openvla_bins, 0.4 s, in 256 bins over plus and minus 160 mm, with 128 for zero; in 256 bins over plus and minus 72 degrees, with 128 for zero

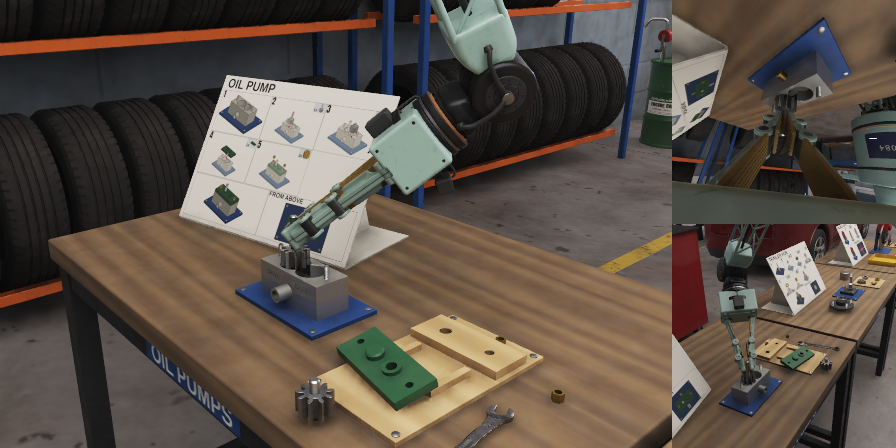R -50 8 1003, -76 57 32, -14 34 -93, 11. Base. Camera 467, -1 -94 -34

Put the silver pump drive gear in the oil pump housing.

128 135 131 128 128 128 0 128 128 128
